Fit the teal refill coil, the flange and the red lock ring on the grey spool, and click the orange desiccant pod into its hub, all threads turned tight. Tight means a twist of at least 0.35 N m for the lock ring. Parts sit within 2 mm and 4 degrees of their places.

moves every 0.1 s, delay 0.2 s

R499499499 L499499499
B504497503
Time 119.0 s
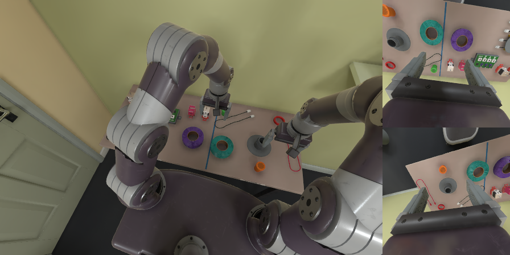C560 R583649314500600501405500531094e565538273 L524654355500600500405500530094e493550314

B515490509
B529481517
B539475523
B540475524
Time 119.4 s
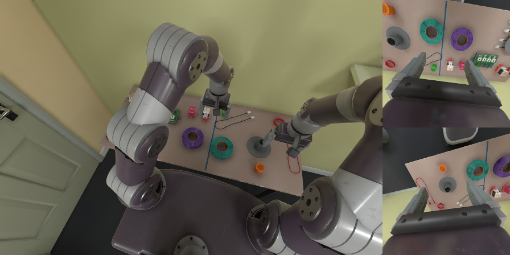C559 R584649314501600501405500531094e566538274 L525653356501600501405500530094e495550315

B533479520
B520487512
hold
hold
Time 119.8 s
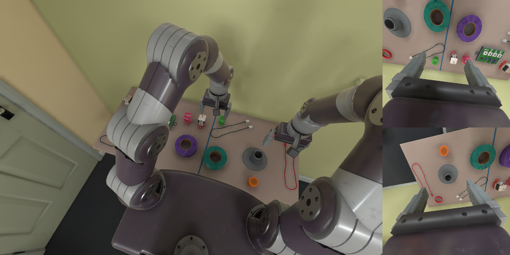C560 R582650313499600500405499531094e561538270 L523655354499600500405499530094e490550311

hold
hold
hold
hold
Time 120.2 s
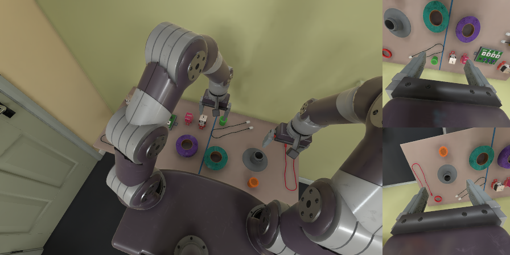C559 R583649314500600501405500531094e566537274 L524653355500600501405500530094e495549315

hold
hold
hold
hold
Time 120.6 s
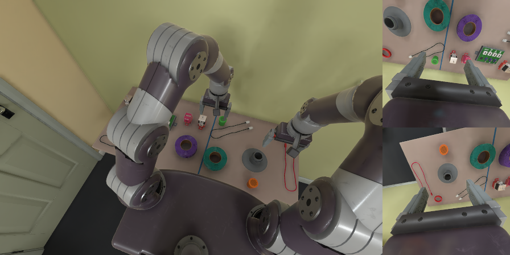C560 R582650313500600500405500531094e564538273 L523654354500600500405500530094e493550313

R495507502500493500474 L498506497500507500474
R489517504500484500500 L497514494500515500500
R480529506500473500500 L494526488500526500500
R473538507500464500500 L491534483500536500500
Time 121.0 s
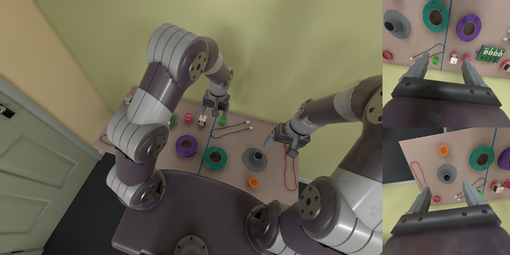C559 R581651314500600500403500524068e565538274 L523656354500600500407500536068e494550315

R469543507500458500500 L489539480500541500500
R467545508501456501500 L489541479500544500500
R467546508501456501500 L490541479500544500500
R469546508501457500500 L490541480500544499500
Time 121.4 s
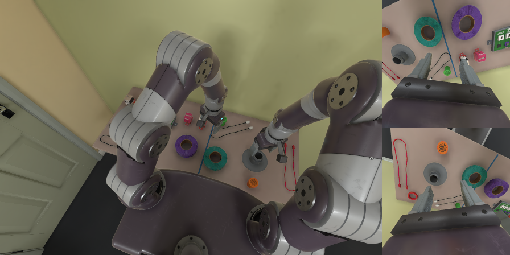C560 R570668317500600499404500472068e564546287 L520671347500600500437500578068e496555317

R469546508501458500500 L490542480500543499500
R470546508501459501500 L490543480500542500500
R474546507501464501500 L491543483500536500500
R480544505501472501500 L493541487500527500500
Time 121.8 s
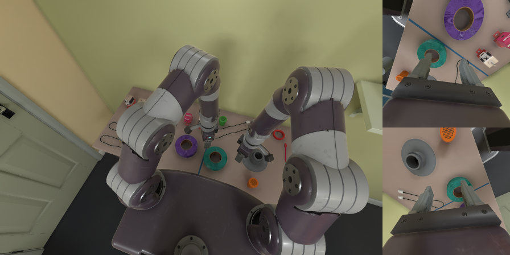C560 R559685321501600499432500427068e557561303 L517687340500600500488500599068e501564321

R487536503501482500500 L496534491501516500500
R494526501501492500500 L498523495501507500500
R498513500 L499510498
L499502499500501500500
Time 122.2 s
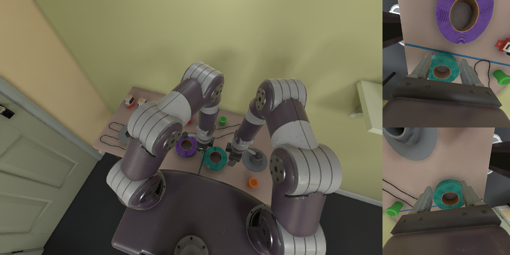C560 R550705323500600500469500405068e551577312 L514705334500600500530500596068e507578325

R500499499500500500500 L500499500
L500499499
hold
Re500501496 Le500500501
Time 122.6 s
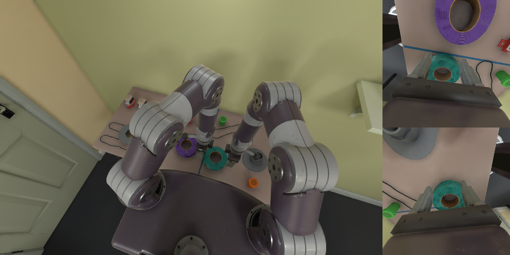C560 R550707323500600500469500405068e550581314 L514707335500600500531500595068e507581326

hold
hold
R499506499 L501506500
R499515499e499515511 L501515500
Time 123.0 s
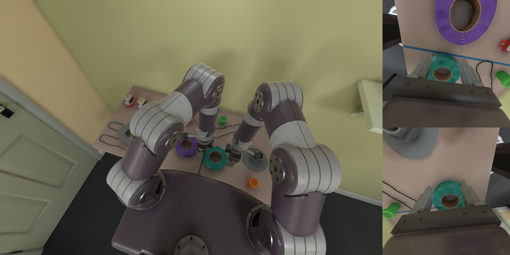C560 R550706323500600500469500405068e550580313 L514706334500600500531500595068e507580326

R500523500e499522514 L501523499
R500526500 L502526500
R499528499 L501528499
R497524500 L502524498
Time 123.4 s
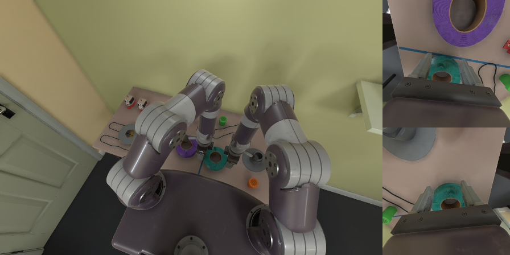C560 R550714324500600499469499405068e550586316 L515714335500600499531501595068e509586328

R495516500 L504516497
R493506501 L507506497
R492501501 L507501497
R492499502 L507499497
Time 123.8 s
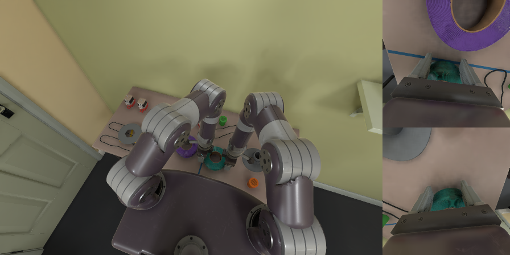C560 R549722324500600499469499405068e549595319 L516722334500600499531501595068e511596328

hold
hold
hold
R494493505 L508493501
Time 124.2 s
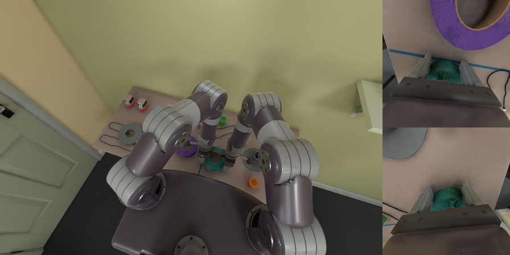C560 R548723323500600499469499405069e548596319 L517723333499600499531501595069e512596328

R494486505 L508486501
R494474505 L509474501e496477490
R495465504 L509465501e492469484
R500458504 L514458500
R508459504 L522458500
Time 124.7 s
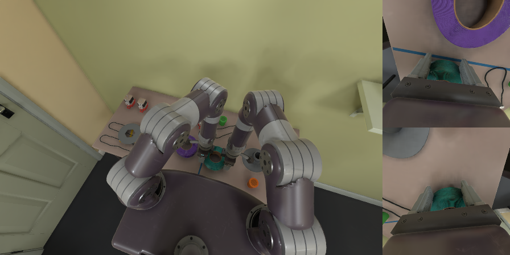C560 R547718323500600498469499405069e548591317 L516718333499600499531502595069e511592326

R523468505 L537468501
R536480505 L551479501
R544490504 L559489501
R547495504 L562494501
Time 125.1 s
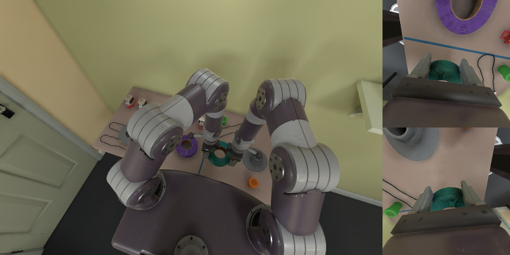C560 R554703324500600499469500405070e554577314 L523703334498600499531501595070e511579321

R548497503 L563496500502500497500
R548497503 L563496500
R547498503 L562497500
R547498502 L561497500
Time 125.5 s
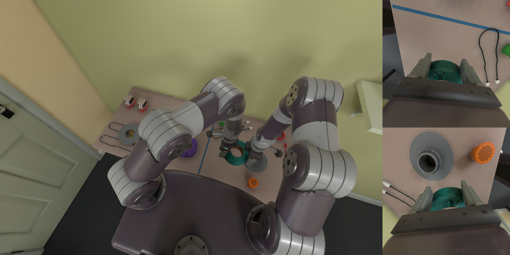C560 R572702324500600500470500405070e571576311 L540701334497600498531502595070e519582315

R541499502 L556498499
R533501501 L548499499
R520503501 L535501499
R508504501 L523503498
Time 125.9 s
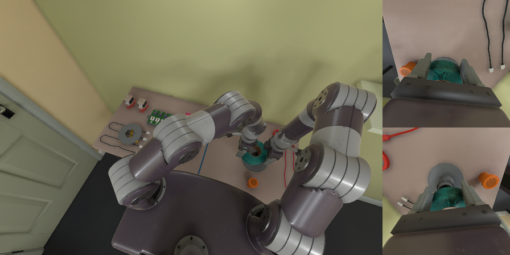C560 R596702325501600501470501405070e586577307 L564702334497600499530502595070e527591312

R499502501 L514501498
hold
hold
hold
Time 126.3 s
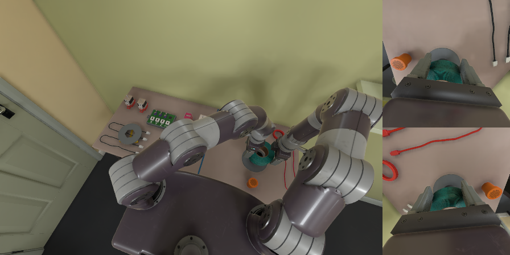C560 R603704325501600500470501405070e590580306 L572704334498600499530502595070e530598311

hold
R493502499 L508498497
R493506498 L508502496
R493510498 L508506496
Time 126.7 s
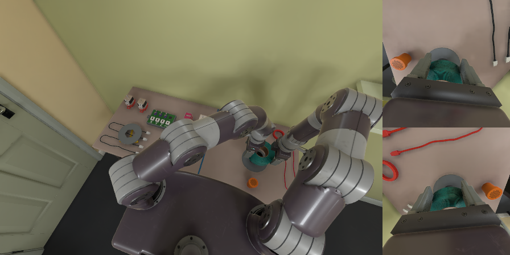C560 R604704325501600501470501405070e591580306 L572704334498600499530501595070e530598311

R493512499 L508508497
R493511500 L508508497
R493509500 L508506498
R493507500 L508503498
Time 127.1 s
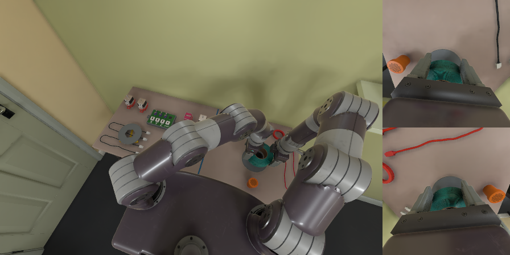C560 R604708324501600501470501405070e592584306 L572708334498600499530502595070e530601311

R493504501 L508501498
R493502500
hold
hold
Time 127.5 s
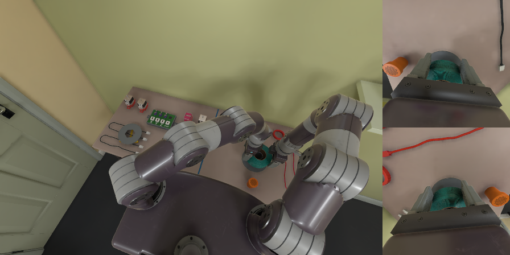C560 R604712324501600501470501404070e592587307 L572712333498600499530502595070e531604311

R494504501 L508501498
R494511501 L508508499
R494518501 L508515499
R493521501 L508517498
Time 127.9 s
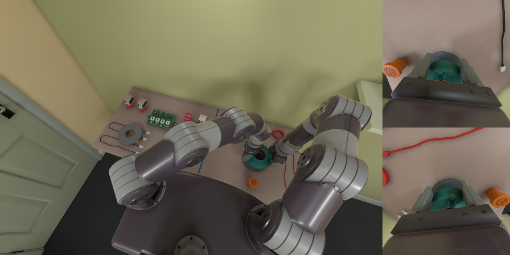C560 R604714324501600501470501404070e593588308 L572714333498600499530501595070e531605311

R493517500 L508513498
R494510500 L508507498
hold
L508497498
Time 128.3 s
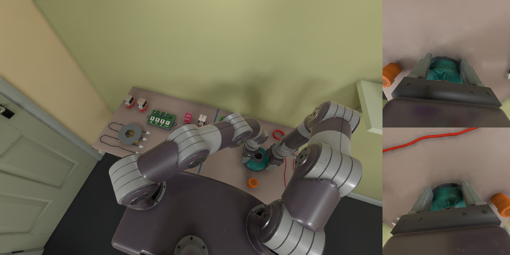C560 R603722324501600500470501404070e593596309 L572722333498600499530502595070e531613311

R494500501
hold
R495499501 L507497499
R500499499 L502496501
R505495498 L497492502
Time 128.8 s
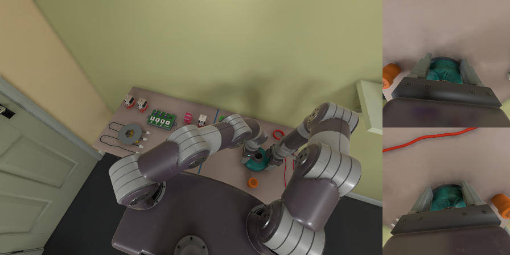C560 R604722324501600500470501405070e594597309 L572722334498600499530501595070e531614311

R506480497 L494479502
R504463498 L494465501
R501454498 L495455501
R500454498 L495454500
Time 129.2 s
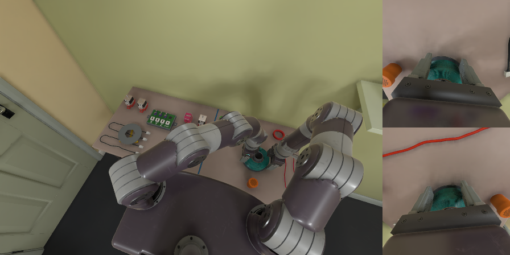C560 R605719323500600500470500405068e594594308 L571719334500600500531500595068e530609311

R501463499 L497463500
R501474499 L498475500
R500487499 L498487500
R499495499
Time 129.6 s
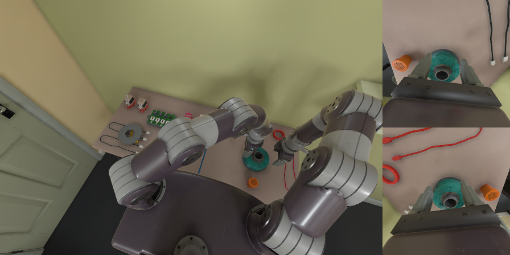C560 R607702323501600500469500405068e593579304 L571701335501600501531499595068e529594311

L499499500
hold
hold
hold
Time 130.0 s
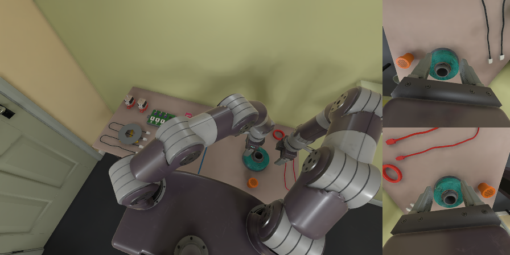C560 R607699323500600500469500405068e592576302 L570698335500600500531500595068e528591311

L498498499
R498498499
L498498499
hold
hold
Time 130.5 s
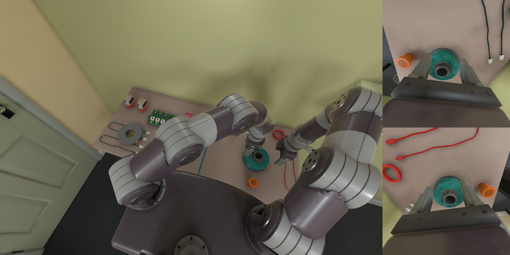C560 R606698323500600500469500405068e592576302 L570698335500600500531500595068e528591311

hold
B501503500
B505512500
B510525499
B515538499
B519548499
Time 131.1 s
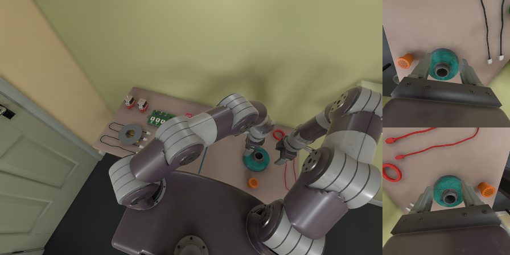C559 R606698323500600500469500405068e590576304 L569698335500600501531500595068e526591312

B521556499
B522559499
B522558499
B521554499
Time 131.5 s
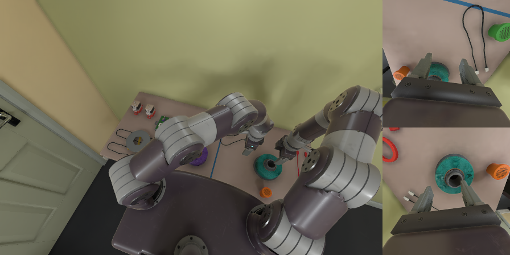C560 R606698323500600500469500405068e591576303 L569698335500600500531500595068e527591311

B518546499
B515537499
R501499498 B510525500
B504511500
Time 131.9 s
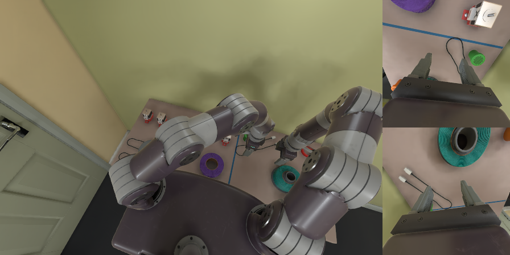C560 R607698322500600500469500405068e593576302 L570698334500600500531500595068e529591310

hold
hold
hold
hold
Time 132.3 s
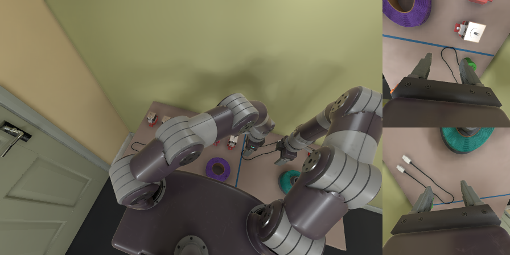C560 R607698322501600500469500405068e593575301 L571698334500600500531500595068e529591309

hold
hold
hold
hold
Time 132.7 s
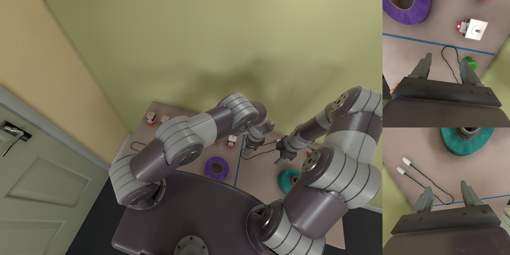C560 R606698323500600500469500405068e592576302 L570698335500600500531500595068e528591311

hold
hold
R489499500 L489499501
R479499499500501500500 L479499501500501500500
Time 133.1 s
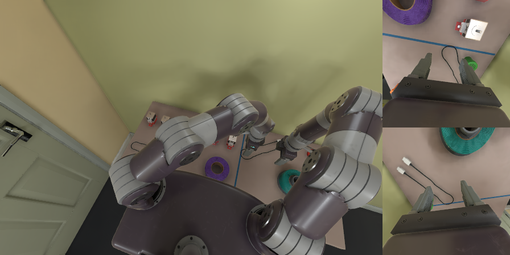C560 R606698323500600500469500405068e592576303 L570698335500600500531500595068e528591311

R464499499500502500500 L464499502500502500500
R452499499500503500500 L453499503500503500500
R446498499500503500500 L446499503500503500500
R444499499500503500500 L444499503500503500500
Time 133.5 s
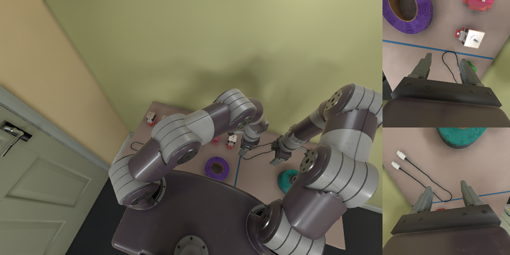C560 R598698323500600500468500405068e587575304 L562698335500600500532500595068e524587312

R444499499500503500500 L444499503
R443500499500503500500 L443499504500503501500
R443500498500503500500 L443499504500503501500
R443499499 L443499504500503501500
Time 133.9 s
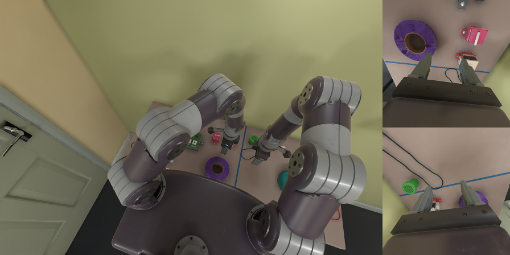C560 R579698323501600500464500407068e572573309 L543698337501600500536500593068e515579317

R443500498500502500500 L444500504500503501500
R443500498500503501500 L444500503500503501500
R444500499500504501500 L445500503501503500500
R444500499500503500500 L445499504501503500500
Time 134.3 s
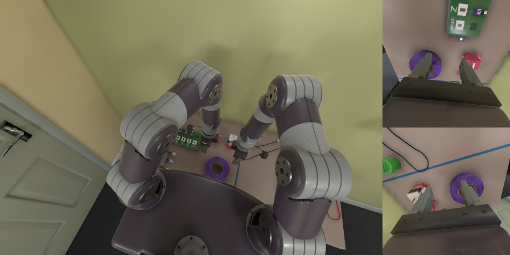C560 R553698323501600499461500408068e552572310 L517698339501600500540500592068e503575323

R444500500501503500500 L445499504500503501500
R444500499501503501500 L444500504500503501500
R444500499500503501500 L444500504500503500500
R444500499500503501500 L445500504500503500500
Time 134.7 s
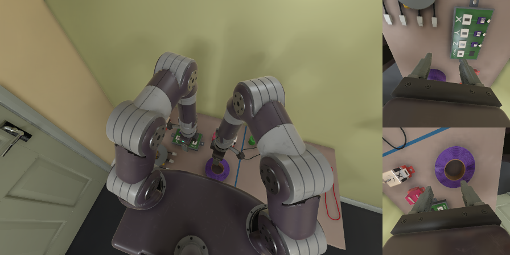C560 R530698323501600500456500410068e534573308 L494698340501600500544499590068e489573329

R444500500500503501500 L446499505
R444499499500503501500 L445498507500503501500
R444499499500503501500 L445498507500503501500
R444500499500503501500 L445498507500503501500
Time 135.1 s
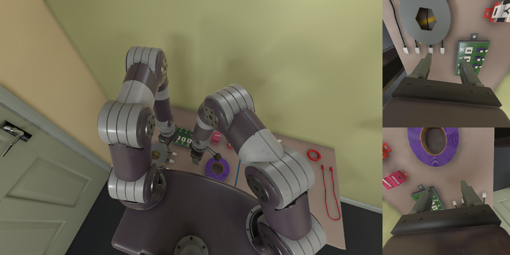C560 R507699323501600500452500412068e518576303 L471699341501600500547499588068e470573335

R444501500500503501500 L445499506500503501500
R446503500500503501500 L446502506500503501500
R451512499 L451512505500502501500
R460520499500502501500 L460520505500502501500
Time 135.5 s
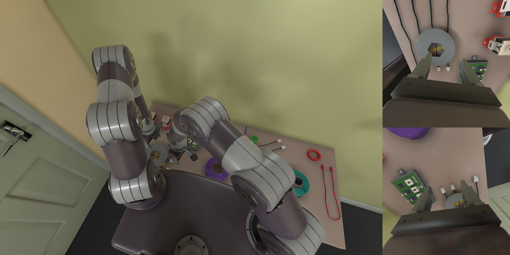C560 R484699323501600500449500414068e506581298 L448699344501600500551499586068e450573337

R476523499 L475522504
R490520500 L489519503
R498512499 L497511501
R501504499 Le502506496
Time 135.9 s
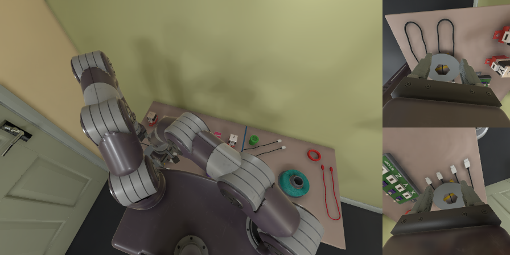C560 R468705323501600499447500415068e498592296 L433705345501600500553499585068e435580338

L500499500e501501498
Le500501500
Le500501500
Le500501500
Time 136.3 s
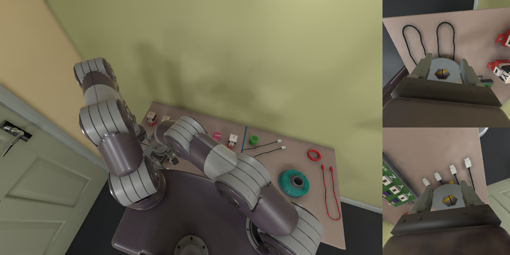C560 R466710323500600500446500416068e497595296 L431710345500600500554500584068e435583337

Le500501500
Le499501500
Le499501500
Le499500500
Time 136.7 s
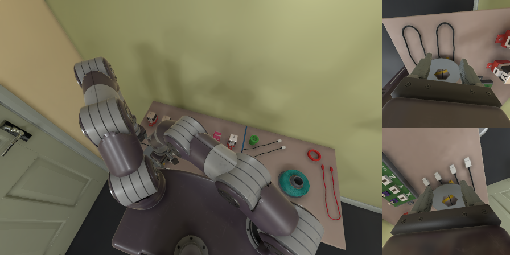C560 R466709323500600500446500416068e497595296 L431710346500600500553500585068e435583337

R500499499 Le513506472
Le513506472
Le513507472
Le513507472
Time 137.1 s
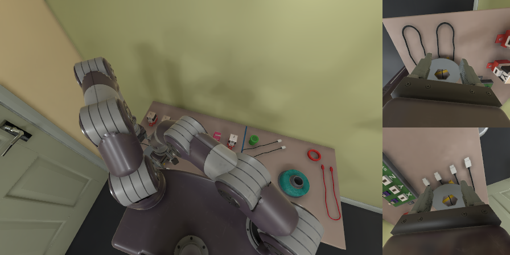C560 R466709323500600500446500416068e497595296 L431709346500600500554500584068e435583337

L502499498e500500500
R502499498 L503499498e514506472
hold
hold
hold
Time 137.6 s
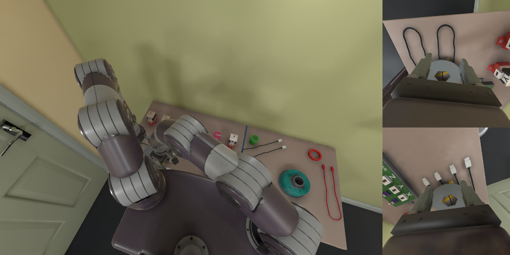C560 R467707323500600500446500416068e497593296 L430709345498600500553502585068e436582336

L503499499
R501503500 L501502500
R501511500 L503507499
R502519500 L507512497
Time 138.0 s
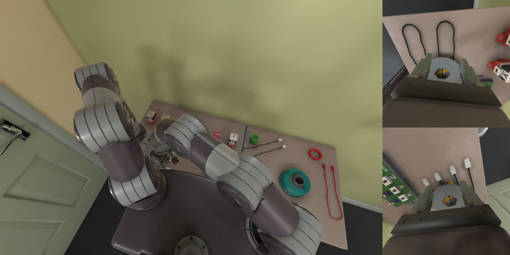C560 R467706323500600500446500416068e497593296 L432707345501600500554500584068e438582331

R502526499 L509519496
R501527500 L509522497
R497519502 L508522497
R494510503 L506518497
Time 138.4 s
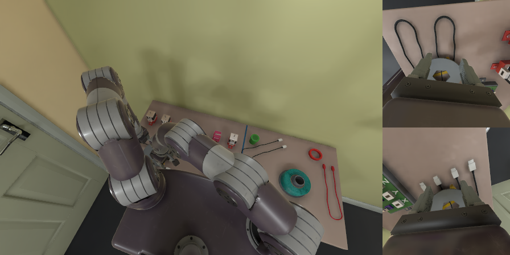C560 R467716323501600499446500416068e497599297 L434713345501600500554500584068e439586333

R495503502 L506510495
R496500502 L508507494
R496499503 L510507492
R494499503 L510507492
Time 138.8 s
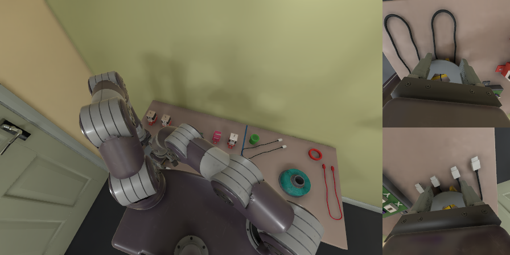C559 R465720325501600499446500416069e496606298 L436718345500600501554499584068e440592335

R501501500500500500500 L501500501500500500500
hold
L498500503501500500500
L500500500e497500503
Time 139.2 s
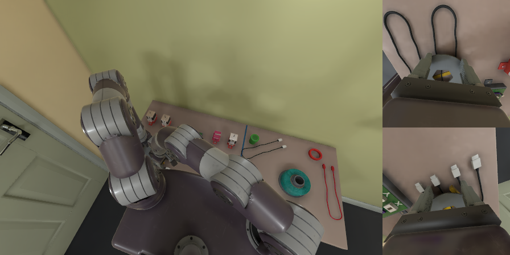C560 R465720324502600499446500416068e495607297 L437718344499600502556499583068e440592336

Le498501503
L500499500
hold
hold
